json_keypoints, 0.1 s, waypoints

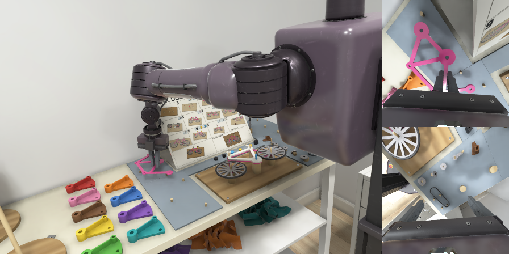R 360 -298 930, 0 0 -100, 84 -55 0, 110. L 623 262 854, 3 11 -99, -71 -70 -9, 9. Base. Camera -305 587 1376, 81 -44 -37, -52 -84 -13
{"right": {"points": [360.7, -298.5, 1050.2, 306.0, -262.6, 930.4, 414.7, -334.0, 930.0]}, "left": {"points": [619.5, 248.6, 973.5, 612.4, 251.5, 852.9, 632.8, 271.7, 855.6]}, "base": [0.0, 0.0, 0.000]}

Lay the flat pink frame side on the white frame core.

{"right": {"points": [359.7, -298.0, 1050.9, 304.8, -261.8, 931.3, 413.9, -332.5, 930.4]}, "left": {"points": [555.8, 250.9, 1007.8, 551.6, 256.0, 887.5, 565.7, 270.1, 889.3]}, "base": [0.0, -0.3, 0.000]}
